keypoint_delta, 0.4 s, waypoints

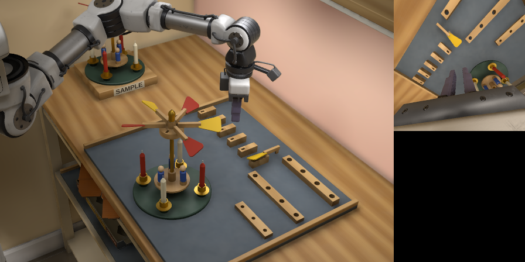R 115 795 1127, -1 100 -1, -3 -1 -100, 17. Base. Camera 973, 1 60 80, 100 -2 0

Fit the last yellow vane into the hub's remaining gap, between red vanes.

R594562527484499501524499501 B500500500
